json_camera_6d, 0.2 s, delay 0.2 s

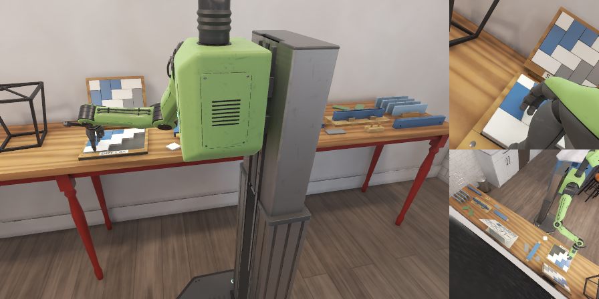R -572 -26 1174, -12 82 56, -26 -57 78, 56, tips 15 11 124, 24 82 125, 7 82 125, -10 40 66. Base. Camera 628, 2 -86 -51
{"arm": {"position": [-0.572, -0.026, 1.174], "rotation": [-0.958, 0.048, -0.284, -0.260, -0.568, 0.781], "gripper": 0.056, "thumb": [0.015, 0.011, 0.124], "index": [0.024, 0.082, 0.125], "middle": [0.007, 0.082, 0.125], "ring": [-0.010, 0.040, 0.066]}, "base": [0.000, 0.000, 0.000]}

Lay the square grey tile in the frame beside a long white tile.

{"arm": {"position": [-0.570, -0.033, 1.168], "rotation": [-0.975, 0.080, -0.209, -0.218, -0.543, 0.811], "gripper": 0.055, "thumb": [0.016, 0.012, 0.124], "index": [0.024, 0.082, 0.125], "middle": [0.007, 0.082, 0.125], "ring": [-0.010, 0.041, 0.066]}, "base": [0.000, 0.000, 0.000]}
